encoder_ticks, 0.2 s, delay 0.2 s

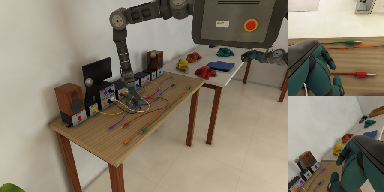R joints -33 46 -12 134 67 -15 27, 345 -98 369, 8 89 -44, 99 -2 15, 9, tips 18 30 106, 18 64 108, 7 43 75, -10 40 66. L joints -32 83 -48 89 119 -36 -106, -17 514 81, -46 24 -86, -3 96 28, 9, tips 17 -30 107, 18 -64 108, 6 -43 74, -10 -40 66. Torso joints 611. Base. Camera -986 45 726, 83 32 -46, 36 -93 -1
1676,2573,1910,3575,2809,1881,2351,9,18,30,106,18,64,108,7,43,75,-10,40,66,1680,2988,1505,3061,3397,1636,844,9,17,-30,107,18,-64,108,6,-43,74,-10,-40,66,611,0,0,2048

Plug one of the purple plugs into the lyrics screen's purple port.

1676,2574,1911,3575,2809,1881,2352,9,18,30,106,17,64,108,7,43,75,-10,40,66,1682,2845,1514,2785,3418,1423,459,9,18,-29,107,17,-64,108,6,-44,74,-10,-40,66,611,0,0,2048
